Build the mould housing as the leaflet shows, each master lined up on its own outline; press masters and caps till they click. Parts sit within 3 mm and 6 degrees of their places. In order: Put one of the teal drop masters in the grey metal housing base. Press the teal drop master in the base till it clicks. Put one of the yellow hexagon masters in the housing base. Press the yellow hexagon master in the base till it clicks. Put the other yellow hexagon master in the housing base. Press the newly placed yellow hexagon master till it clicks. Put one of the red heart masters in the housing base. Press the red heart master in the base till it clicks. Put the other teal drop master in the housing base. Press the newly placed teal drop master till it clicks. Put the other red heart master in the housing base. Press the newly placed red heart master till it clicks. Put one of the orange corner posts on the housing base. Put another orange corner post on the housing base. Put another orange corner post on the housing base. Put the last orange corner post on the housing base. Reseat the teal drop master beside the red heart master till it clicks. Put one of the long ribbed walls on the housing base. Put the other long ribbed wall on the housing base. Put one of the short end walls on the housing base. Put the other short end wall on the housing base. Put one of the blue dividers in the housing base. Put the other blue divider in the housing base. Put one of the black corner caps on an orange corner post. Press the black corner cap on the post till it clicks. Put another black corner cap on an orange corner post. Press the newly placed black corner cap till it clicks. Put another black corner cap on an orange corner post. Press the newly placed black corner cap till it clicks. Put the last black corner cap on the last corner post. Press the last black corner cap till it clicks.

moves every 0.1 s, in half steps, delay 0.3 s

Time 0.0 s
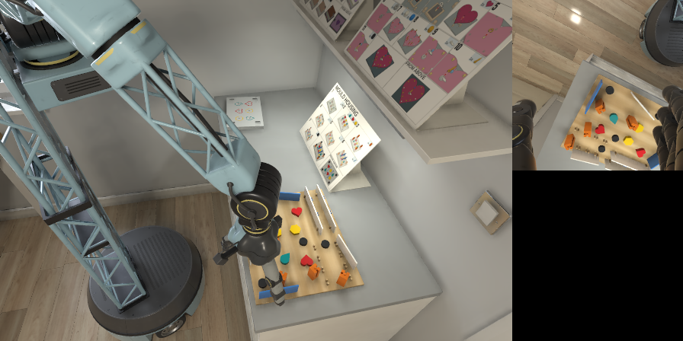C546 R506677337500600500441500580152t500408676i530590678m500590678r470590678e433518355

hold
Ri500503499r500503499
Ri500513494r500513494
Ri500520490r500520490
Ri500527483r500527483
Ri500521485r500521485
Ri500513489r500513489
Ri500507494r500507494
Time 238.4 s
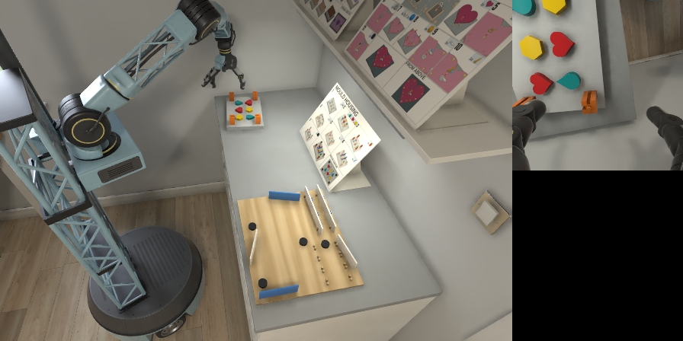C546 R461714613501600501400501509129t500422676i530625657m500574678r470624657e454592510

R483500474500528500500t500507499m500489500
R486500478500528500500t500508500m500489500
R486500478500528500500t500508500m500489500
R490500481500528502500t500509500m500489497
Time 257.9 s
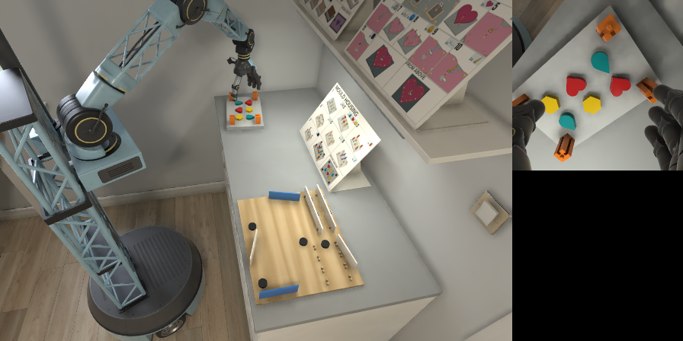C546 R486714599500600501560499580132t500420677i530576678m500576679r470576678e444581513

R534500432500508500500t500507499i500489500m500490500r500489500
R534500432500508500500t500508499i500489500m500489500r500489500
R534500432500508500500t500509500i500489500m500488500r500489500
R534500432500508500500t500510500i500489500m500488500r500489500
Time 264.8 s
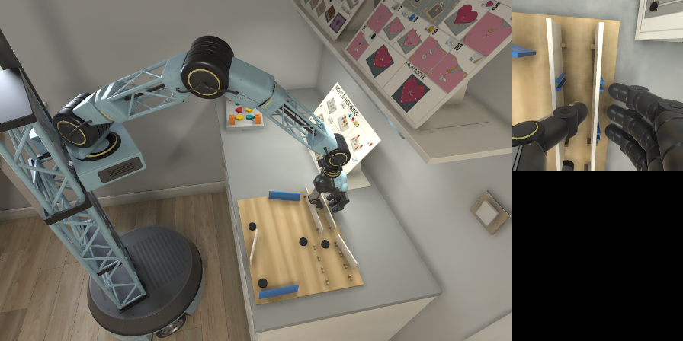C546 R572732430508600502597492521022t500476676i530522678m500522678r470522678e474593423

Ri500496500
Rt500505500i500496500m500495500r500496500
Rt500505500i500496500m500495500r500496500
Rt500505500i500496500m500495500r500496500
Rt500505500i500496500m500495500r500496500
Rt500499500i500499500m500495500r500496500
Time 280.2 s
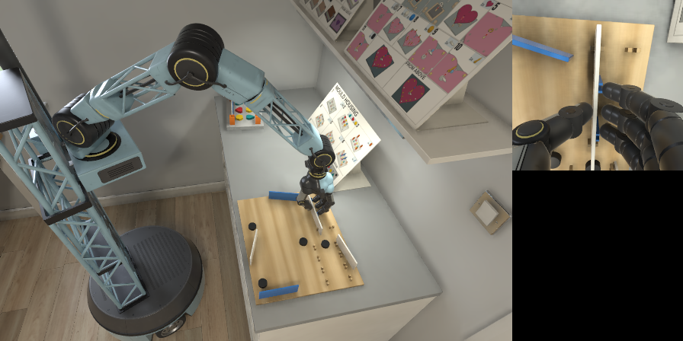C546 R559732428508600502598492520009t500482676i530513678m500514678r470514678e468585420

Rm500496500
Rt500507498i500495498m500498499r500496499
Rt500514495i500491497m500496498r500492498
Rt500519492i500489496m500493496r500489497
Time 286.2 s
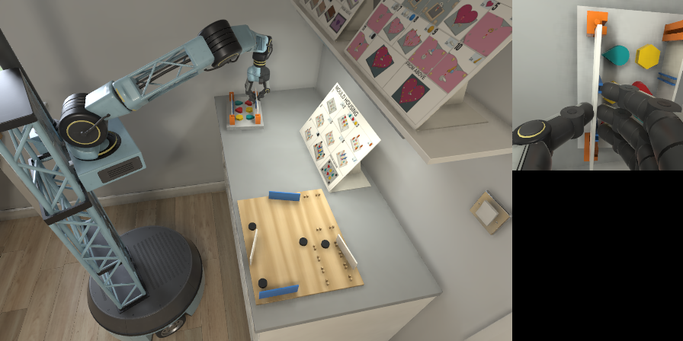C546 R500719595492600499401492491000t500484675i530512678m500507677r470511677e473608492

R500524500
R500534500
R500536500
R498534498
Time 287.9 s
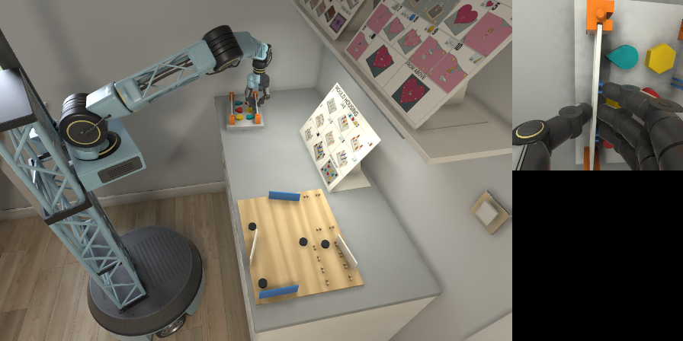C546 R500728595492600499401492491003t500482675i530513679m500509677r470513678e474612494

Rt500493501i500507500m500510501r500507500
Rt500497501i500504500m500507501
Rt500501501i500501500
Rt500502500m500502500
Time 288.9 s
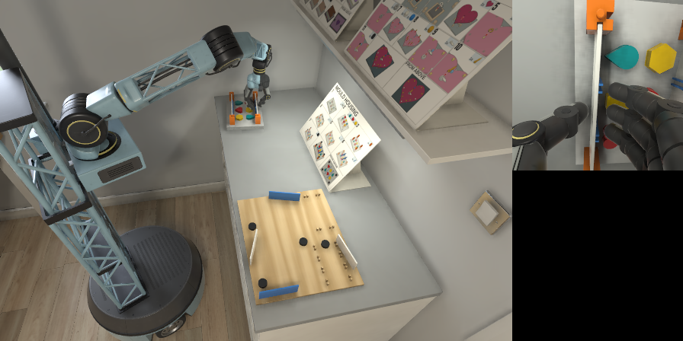C546 R500729595492600499401492491022t500476676i530522678m500521678r470521678e474613494

R516456458500516500500e504466456
R529466425500528500500e507456434
R540474396500540500500e507448415
R546486377500546502500e507450405
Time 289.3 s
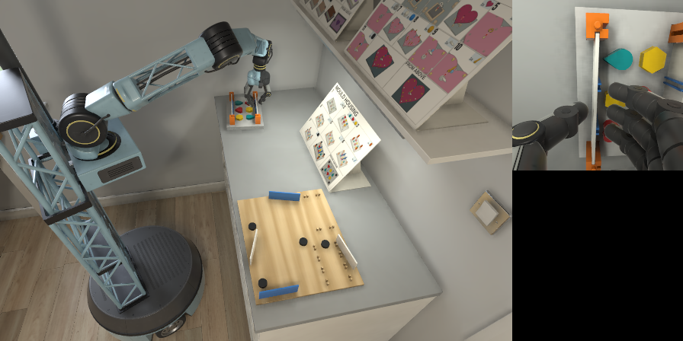C546 R501722592492600500400492495022t500476676i530522678m500522678r470521678e473609492

R550494372500548502500e503454404
R548498371500550502500e500460408
R548500369500550500500e496462409
R548500369500550500500e493464414
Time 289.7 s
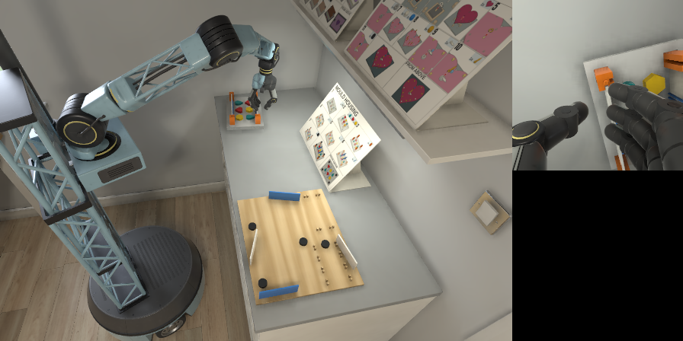C546 R508718575492600502402492518022t500476676i530522678m500522678r470521678e475599476

R550500370500550500500e490466420
R550500370500550502500e489470424
R548498369500550502500e488474426
R548500369500550502500e485476429
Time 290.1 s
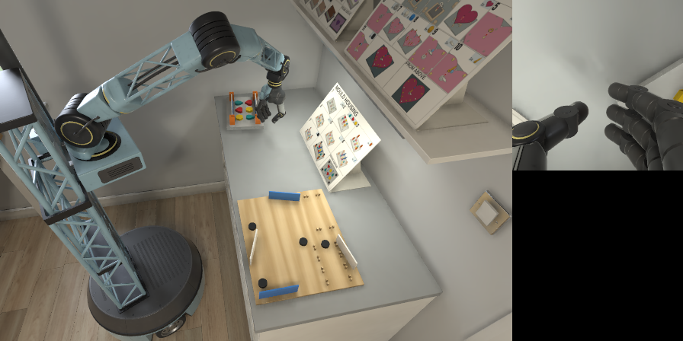C546 R520718545494600505417492555022t500476676i530522678m500522678r470521678e474591458

R548498371500548500500e484480433
R548500371498548500500e484482437
R550498370498550500500
R548500369500550500500
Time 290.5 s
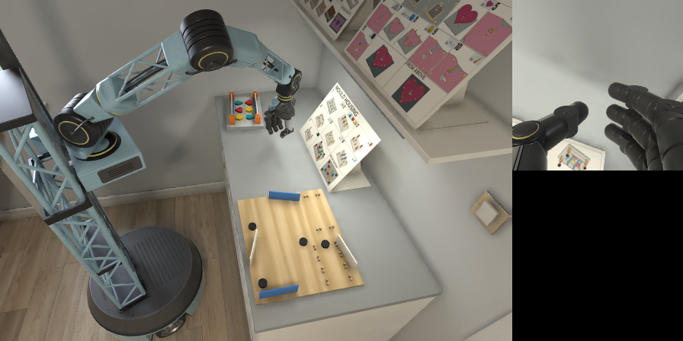C546 R530718519495600507441491580022t500476676i530522678m500522678r470521678e471585442

R548500371500550500500
R548500371500550500500
R550498372498550500500
R548500371498548500500e491504451
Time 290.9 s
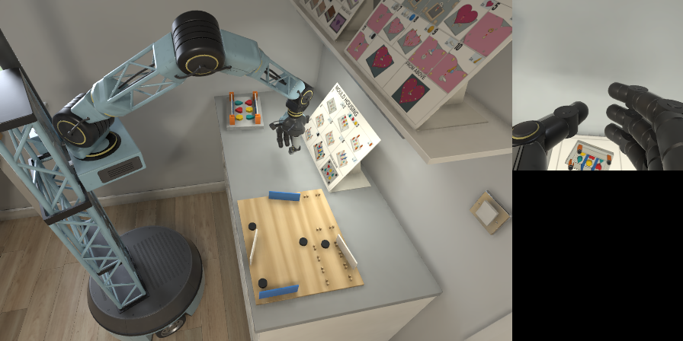C546 R540718493498600508472491596022t500476676i530522678m500522678r470521678e468582430

R548500371500548500500
R546502369500550500500
R548498369500550500500
R547498373498550500500
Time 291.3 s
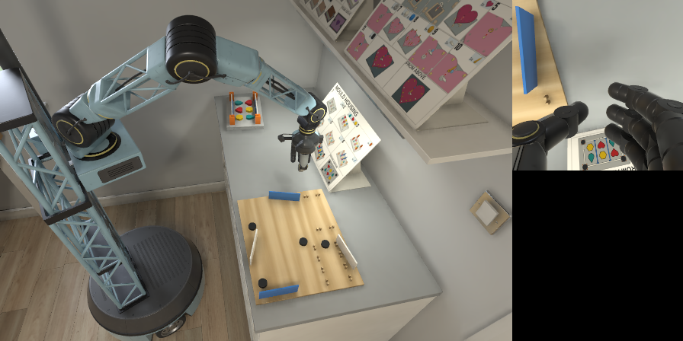C546 R550718467500600508507492599022t500476676i530522678m500522678r470521678e466581420

R548500371498550500500
R547502373498550498500
R548502371498548498500e505530462
R548502371500548498500
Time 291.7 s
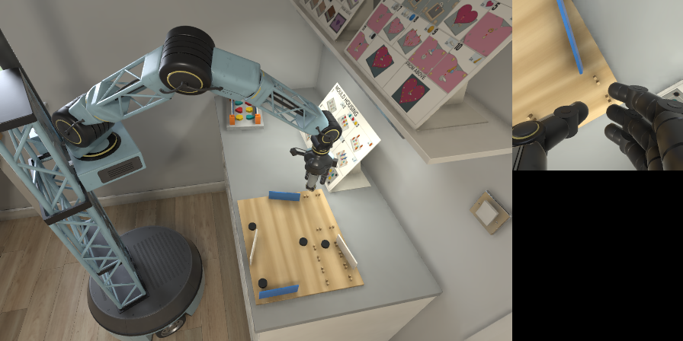C546 R560718441503600508541492591022t500476676i530522678m500522678r470521678e465584411

R548508371500550500500
R549510374498550500500
R546514379498548500500
R542516388498544498500
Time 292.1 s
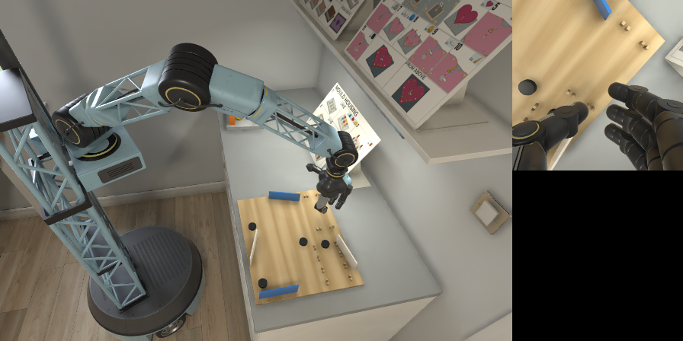C546 R570718415505600507569491571022t500476676i530522678m500522678r470521678e466590404

R537520402498538498500
R526520432498526500500
R515520460498516500500
R507514485
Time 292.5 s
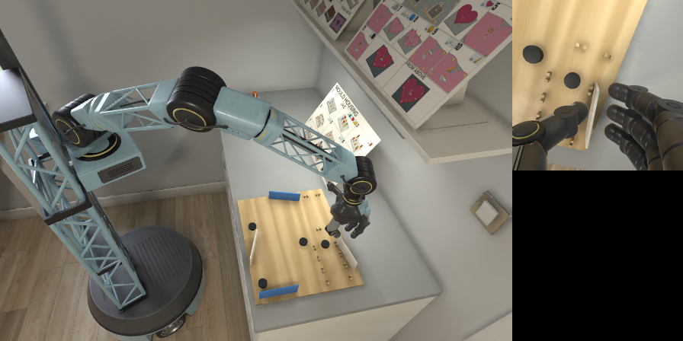C546 R578721393507600505587492548022t500476676i530522678m500522678r470521678e470601399

hold
hold
hold
R500516500t500501500i500499500
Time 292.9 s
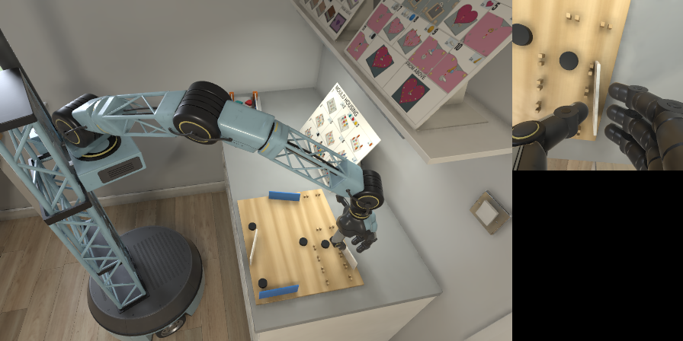C546 R583725383507600503593492536022t500476676i530522678m500522678r470521678e473609397

R502532500t500505498i500497499m500498499r500498499
R502540500t500502500i500498500m500499500r500499500
R500532500t500503499i500499500
R500516500t500506498i500497499m500497499r500497499
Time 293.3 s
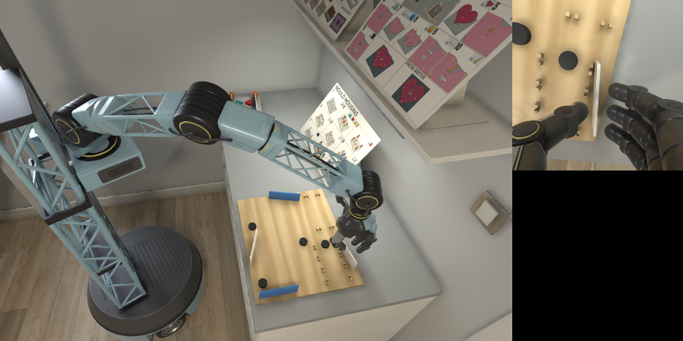C546 R583727383507600503593492536022t500476676i530521678m500521678r470521678e473609397

Rt500499500i500499500m500501500r500501500
Rt500498501i500500501m500499501r500500501
Ri500501501m500500501
hold
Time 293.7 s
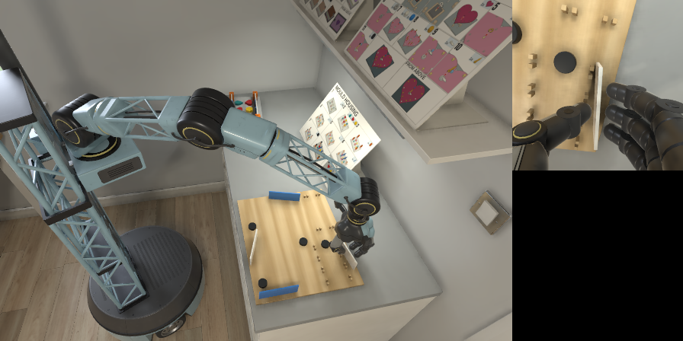C546 R583732383507600503593492536017t500480675i530519678m500520678r470520677e474613397

Rt500502501i500496500m500497500r500497500
Rt500505500i500494500m500495500r500494500
Ri500494500m500495500
Rt500506500i500494500m500494500r500494500
Rt500505500i500494500m500494500r500494500
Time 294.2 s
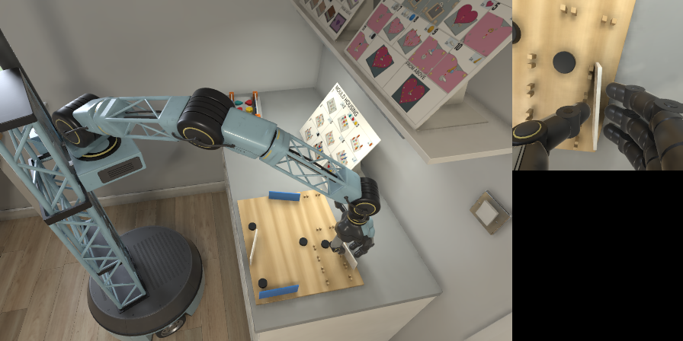C546 R583732383507600503593492536017t500479676i530519679m500519678r470519678e474613397

Rt500505500i500494500m500494500r500494500
Rt500503500m500494500r500494500
Rt500507497i500496498m500497498r500496498
Rt500514493i500493496m500495496r500494496
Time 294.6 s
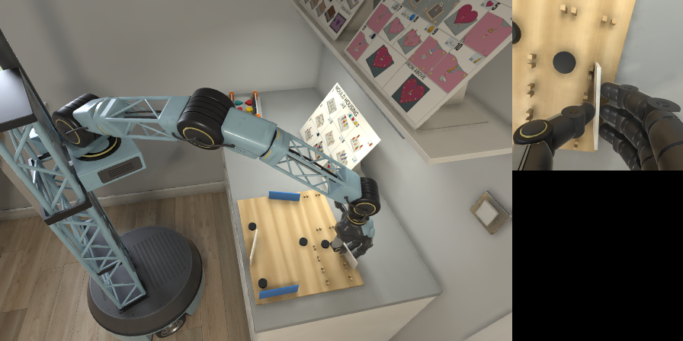C546 R583732383507600503593492536003t500485676i530511679m500512678r470512679e474613397

Rt500520490i500490495m500492496r500491495
R498492500
R498480500r500490496
R497464503m500491496
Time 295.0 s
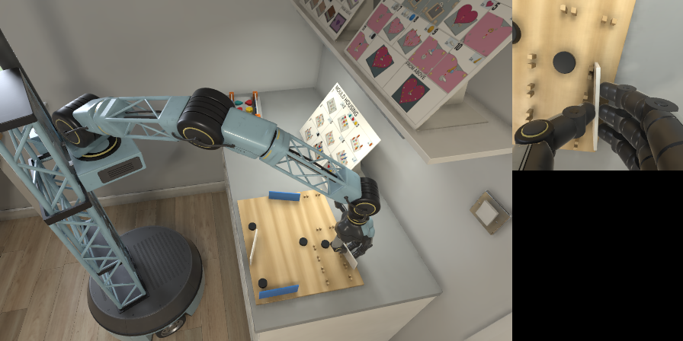C546 R583732383507600503593492536000t500486676i530509678m500510678r470510678e474613397

R496452509500498500500
R488446528500494500500e481452502
R474448552500490500500
R460454577500486500500
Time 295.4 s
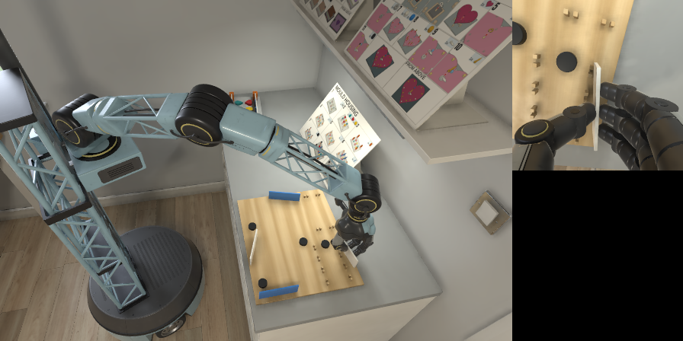C546 R583729383507600503593492536000t500487675i530509678m500510678r470510678e474611398

R449460599500480500500
R442468612500478500500
R441476616502476502500
R440484618502476502500
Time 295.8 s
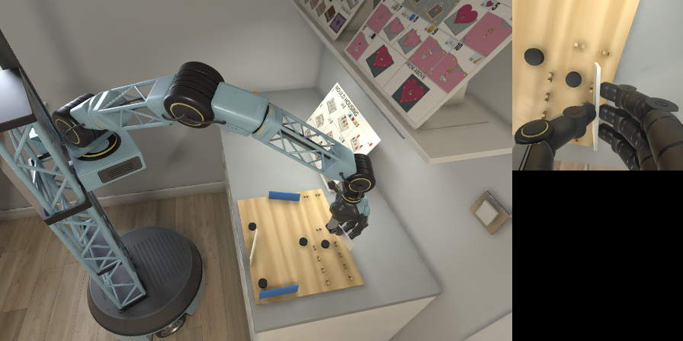C546 R577718395508600503590491543000t500487675i530509678m500510678r470510678e469598400

R440488618502476502500e476450534
R438492619500476502500e478454534
R440496618500476502500e481460537
R440498618502476502500
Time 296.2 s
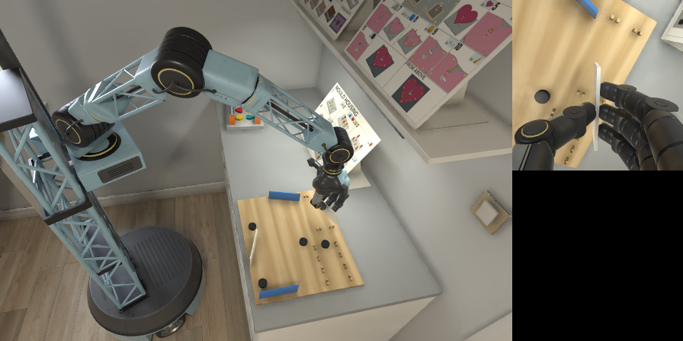C546 R564714418507600504581491558000t500487675i530509678m500510678r470510678e463583407

R440500618502476502500
R440500618502476500500
R440500620500476500500
R440500618500476502500
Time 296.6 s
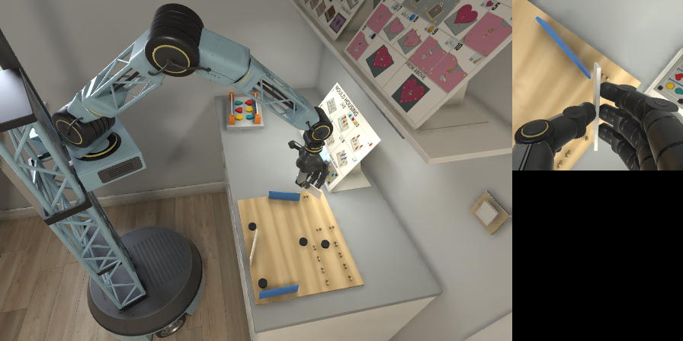C546 R552713442506600505571492570000t500487675i530509678m500510678r470510678e459574415

R440498620500476502500
R440500620502476500500e494484544
R438500619502476500500e494486544
R439500617502476502500e496490546
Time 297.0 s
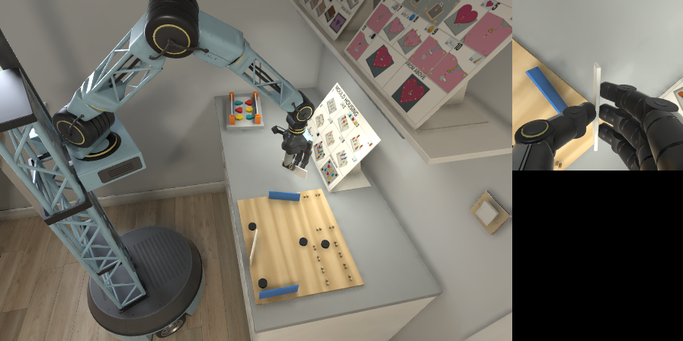C546 R539713466505600506558492581000t500487675i530509678m500510678r470510678e456568426

R440498618500476502500e496492552
R440498620500476500500e498492555
R440498618500476500500
R440500618502476500500
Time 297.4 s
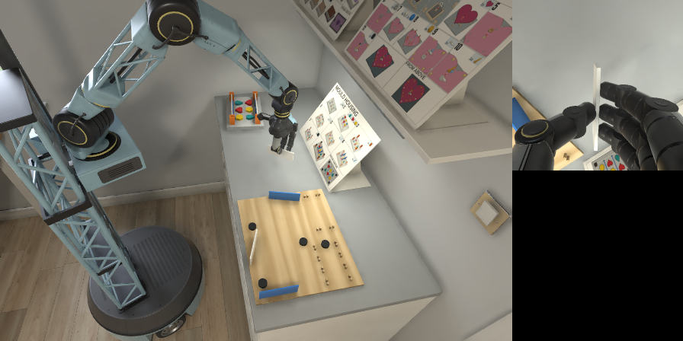C546 R527713490503600507543492590000t500487675i530509678m500510678r470510678e455565436

R440500620502476500500
R438500619502476500500
R438500619500476500500
R440500618500476500500e500512562
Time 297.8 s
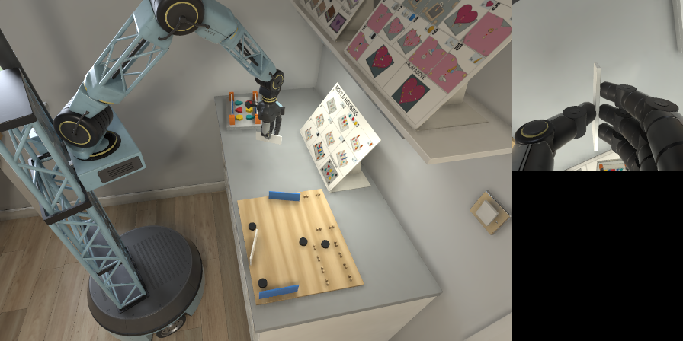C546 R515713514502600508527492596000t500487675i530509678m500510678r470510678e454563447

R440500618500476500500e502514562
R441498616502478500500e502516562
R441498616502478500500e502516564
R446500603500480500500e501518560
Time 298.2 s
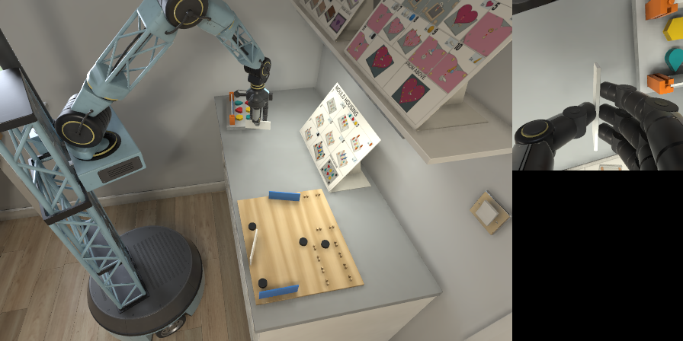C546 R502713538501600508510492599000t500487675i530509678m500510678r470510678e454564461

R456500584500482500500
R470502559502488500500
R482506533502492500500
R493508513
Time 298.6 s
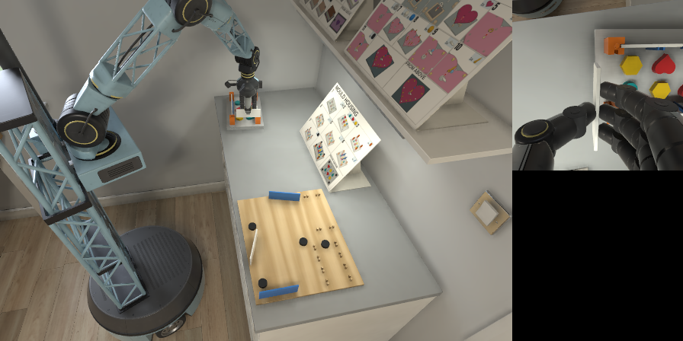C546 R490713560500600508496492600000t500487675i530509678m500510678r470510678e454567473

hold
hold
hold
hold
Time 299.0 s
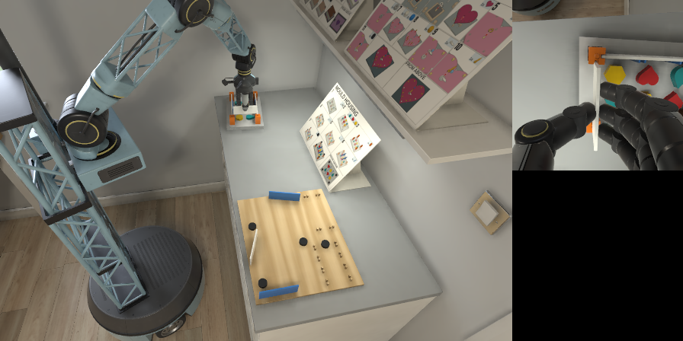C546 R487714566499600508491492599000t500487675i530509678m500510678r470510678e454570479

hold
R500502502500502500500
R497506503502504500500
R497510503502504500500
R500510500
R500508498
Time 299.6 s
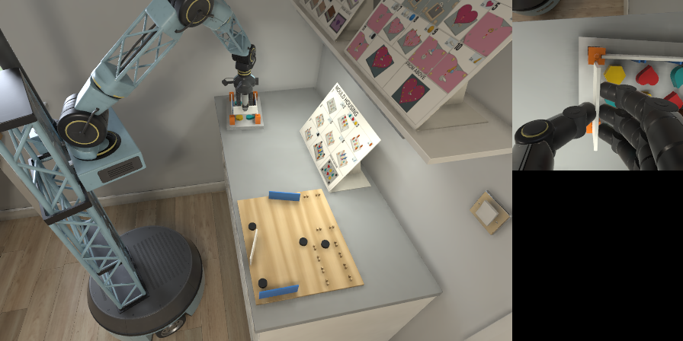C546 R487714566499600508491492599000t500487675i530509678m500510678r470510678e454570479

R500508498
R500508500
R500508500
R500510500
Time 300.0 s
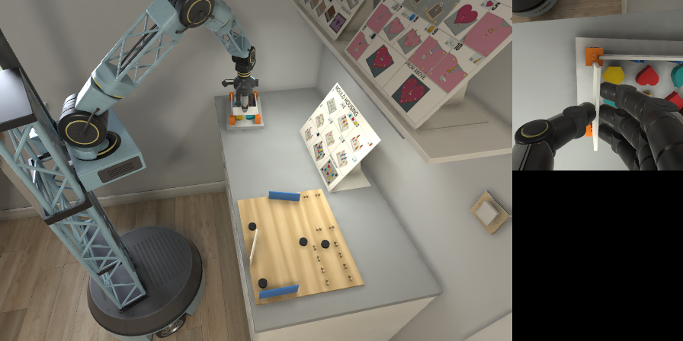C546 R487716566499600509493491599000t500487675i530509678m500510678r470510678e455571479

R500510498
R500506500i500489495m500492497
hold
hold
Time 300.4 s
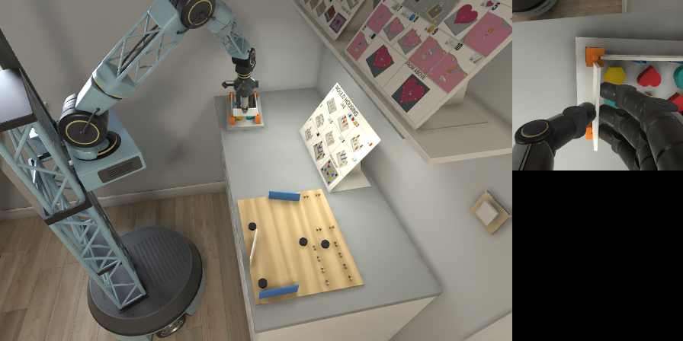C546 R487718566499600509493491599000t500487675i530509678m500510678r470510678e455571480

hold
hold
R500510500
R500524500
R500536500
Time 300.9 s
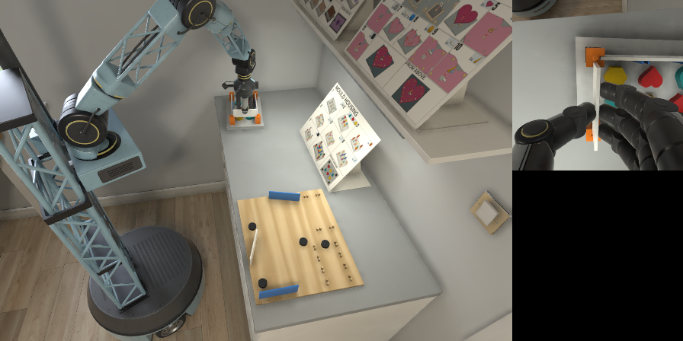C546 R487719566499600509493491599000t500487675i530509678m500510678r470510678e455572480

R500536500
R498532498
R500526498
R500516500
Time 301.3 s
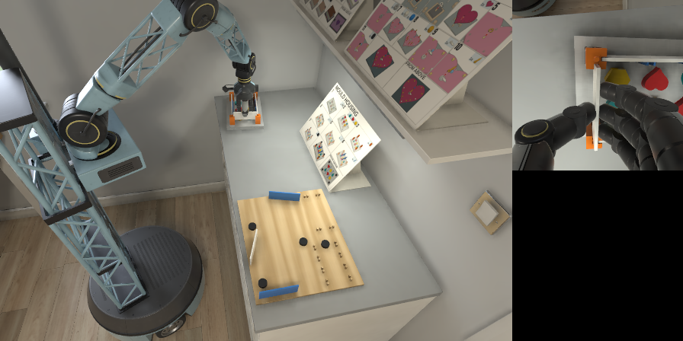C546 R487724566499600509493491599000t500487675i530509678m500510678r470510678e457574482

hold
hold
hold
Rt500514494i500492497m500494498r500493497
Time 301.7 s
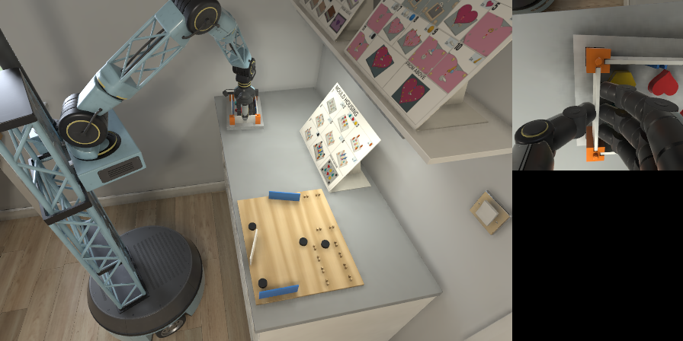C546 R487728566499600509493491599000t500487675i530509678m500510678r470510678e458577484

Rt500505498i500497499m500498499r500497499
Rt500499500i500501500m500501500r500501500
hold
Rt500499500i500501500m500501500r500501500
hold
Rt500497500i500503500m500503500r500503500
Rt500493500i500508500m500507500r500507500
Rt500492500i500508500m500507500
Rt500495500
Rt500499500
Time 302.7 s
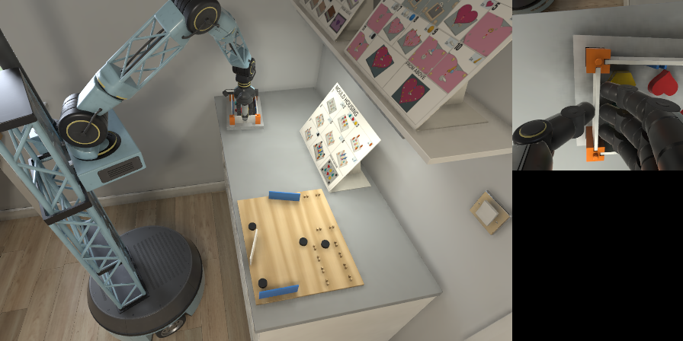C546 R487728566499600509493491599004t500484676i530511679m500512678r470513678e458577484

hold
Rm500501500
hold
hold
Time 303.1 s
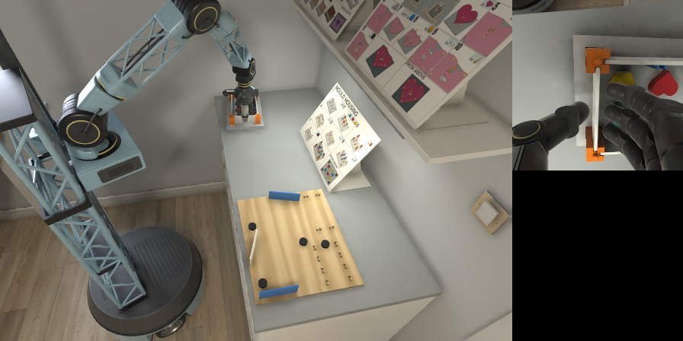C546 R487728566499600509493491599018t500478676i530519679m500519678r470519678e458577484

R500484500
R500468498
R500456490500502500500
R501458478500506500500
R503466449500514500500
R506474419500524500500
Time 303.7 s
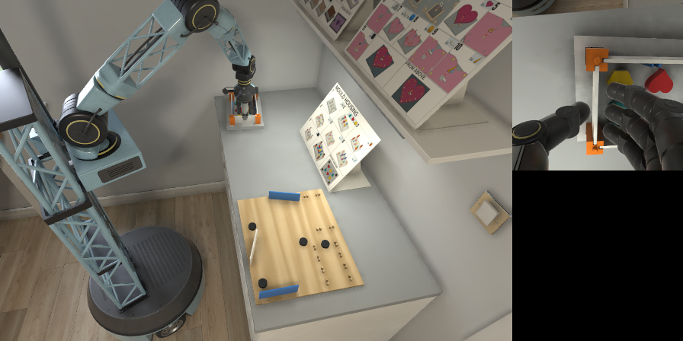C546 R487724566499600509493491599018t500478676i530519679m500520678r470519678e457575483

R509482387500532500500e476454435
R511488369500536500500
R511496361500540502500
R511498361500540502500
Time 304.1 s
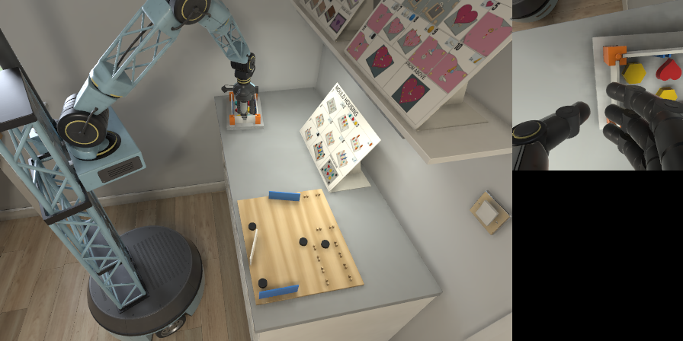C546 R488718554501600509505491599018t500478676i530519679m500520678r470519678e453567476

R511500361500540502500
R511500359498540500500
R509500361498540500500
R509500363498540502500
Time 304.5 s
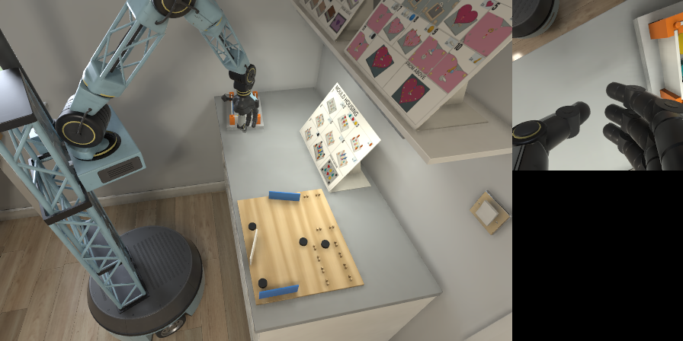C546 R490717530503600509529490595018t500478676i530519679m500520678r470519678e447558462

R511500361500540502500
R512500359500540502500
R512500359498540500500
R509500361498540500500e480488442
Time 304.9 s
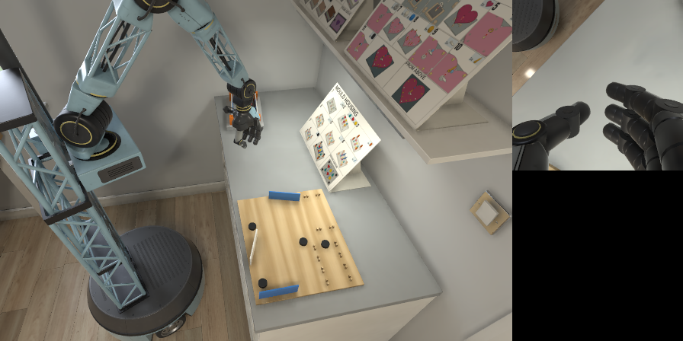C546 R493717498505600508558491581018t500478676i530519679m500520678r470519678e441552451

R511500361498540500500
R510500359500540502500
R511498361500540502500
R511500361498540500500
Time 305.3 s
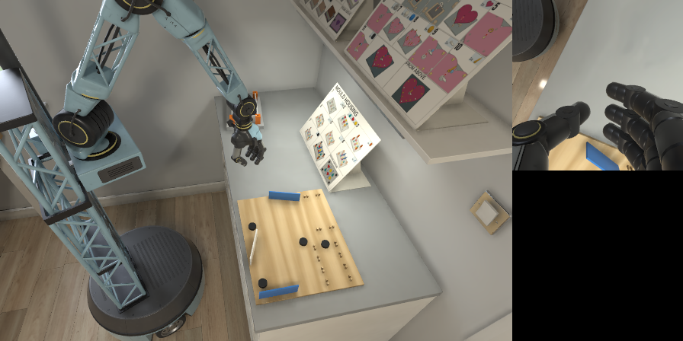C546 R495717470507600506578491562018t500478676i530519679m500520678r470519678e437549439

R511500361498540500500
R509502361498540500500
R509504361498540500500
R511508361500538500500
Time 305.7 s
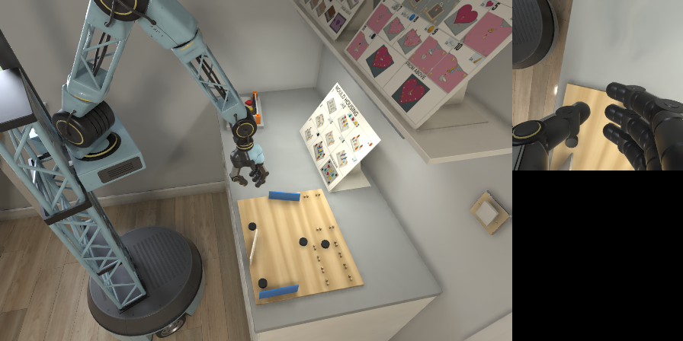C546 R497717445508600504591491541018t500478676i530519679m500520678r470519678e434549427

R511510361500538500500
R511514363498538502500
R510520377498536500500e509524451
R509522397498530500500e513526454
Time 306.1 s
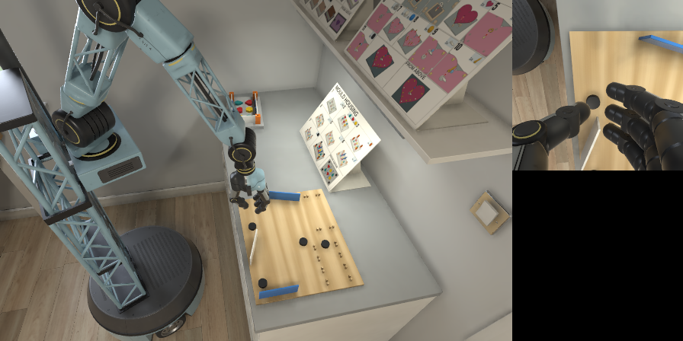C546 R500718417509600502599491514018t500478676i530519679m500520678r470519678e433550416

R505524425498522500500
R503522458498514500500
R501516486
hold
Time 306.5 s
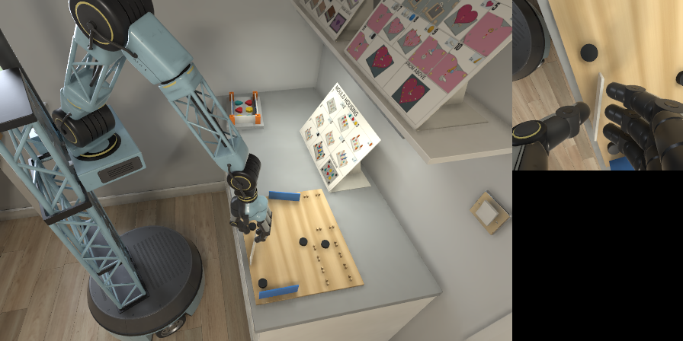C546 R502722389508600500599492487018t500478676i530519679m500520678r470519678e434555404

hold
hold
R502516500
R502532498500498500500
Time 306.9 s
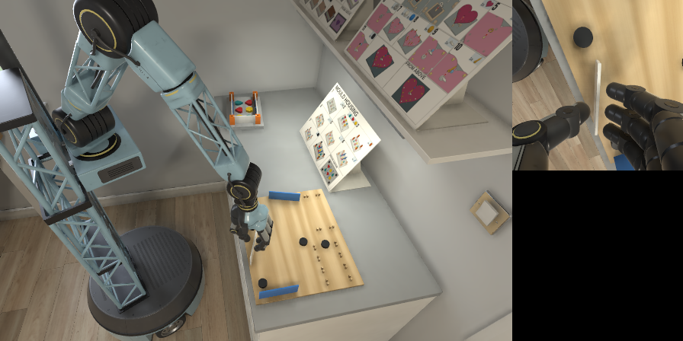C546 R502725386508600499598492483018t500478676i530519679m500520678r470519678e437558402

R502540498
R502530500
R500516502
R500506500
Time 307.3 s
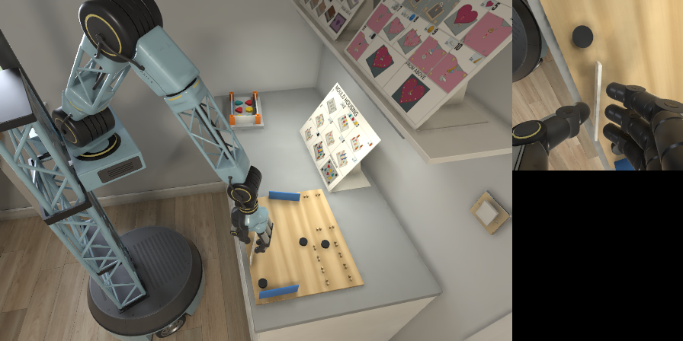C546 R503729386508600499598492484018t500478676i530519679m500520678r470519678e439560401

hold
hold
hold
Rt500504500i500495500m500496500r500496500
